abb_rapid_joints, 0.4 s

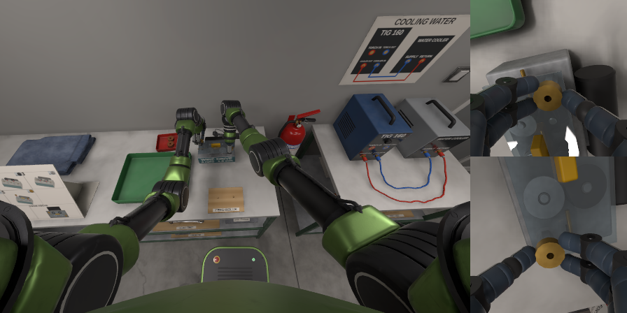R joints -21 54 28 16 -113 28, 648 24 962, 9 -1 -100, 99 -8 9, 19, tips 0 -19 145, 12 17 146, -12 17 146. L joints -2 30 71 8 -67 165, 697 191 964, -8 3 -100, 96 -27 -8, 20, tips 0 20 145, 12 -17 146, -12 -17 146. Torso joints 727. Base. Head 0 57. Camera 106 1 1719, 54 0 -84, 0 -100 0
T_ROB_R: MoveAbsJ [-21.4,54.0,27.8,15.7,-112.8,28.3], vmax, fine, tool0;
T_ROB_R: g_MoveTo 19.2;
T_ROB_R: Set_thumb [0.0,-18.9,144.9];
T_ROB_R: Set_index [11.5,17.4,145.9];
T_ROB_R: Set_middle [-11.5,17.3,146.0];
T_ROB_L: MoveAbsJ [-1.8,30.1,71.4,8.5,-67.1,165.0], vmax, fine, tool0;
T_ROB_L: g_MoveTo 19.5;
T_ROB_L: Set_thumb [0.0,19.6,144.9];
T_ROB_L: Set_index [11.5,-17.1,145.8];
T_ROB_L: Set_middle [-11.5,-17.0,146.1];
Set_torso [727.3];
Set_base [0.0,0.0,0.0];
Set_head [0.0,57.1];

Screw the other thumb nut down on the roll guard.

T_ROB_R: MoveAbsJ [-19.0,44.0,47.0,33.3,-102.2,73.6], vmax, fine, tool0;
T_ROB_R: g_MoveTo 3.3;
T_ROB_R: Set_thumb [0.0,-7.0,141.1];
T_ROB_R: Set_index [11.5,9.8,143.7];
T_ROB_R: Set_middle [-11.5,9.1,143.9];
T_ROB_L: MoveAbsJ [1.2,34.6,63.8,30.6,-81.9,117.7], vmax, fine, tool0;
T_ROB_L: g_MoveTo 3.0;
T_ROB_L: Set_thumb [0.0,4.3,138.4];
T_ROB_L: Set_index [11.5,-7.3,142.2];
T_ROB_L: Set_middle [-11.5,-7.1,141.6];
Set_base [0.0,-0.1,0.0];
Set_head [-0.1,57.0];
